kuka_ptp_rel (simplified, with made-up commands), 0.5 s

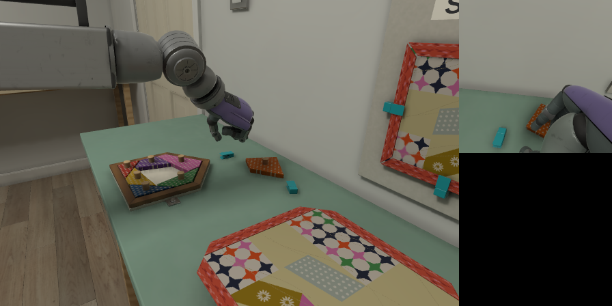R joints -6 87 167 22 -48 12, 803 173 83, -1 48 -87, 100 -7 -5, 10, tips 15 27 122, 15 68 123, 7 36 87, -9 32 78, -18 32 70. Torso joints 596. Base. Camera 619 -396 299, 29 87 -40, 95 -32 0

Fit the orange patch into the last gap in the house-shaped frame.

PTP_REL {A1 4.52, A2 -0.60, A3 97.5, A4 12.95, A5 -10.29, A6 -24.03}
GRIP(9.8)
